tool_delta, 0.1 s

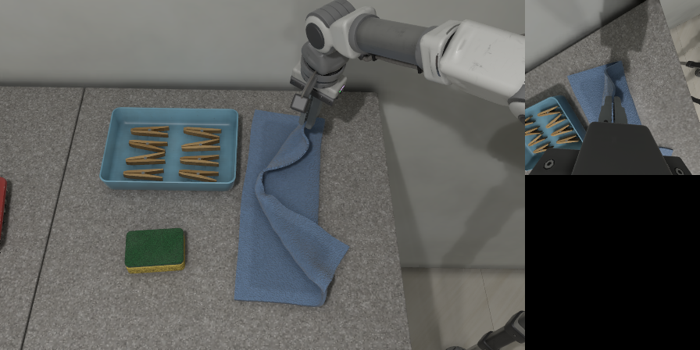R 90 805 656, -7 99 11, 84 11 -52, 3. Camera 884, 1 83 55, 100 -1 0

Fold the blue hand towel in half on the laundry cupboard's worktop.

R506455513508504517497
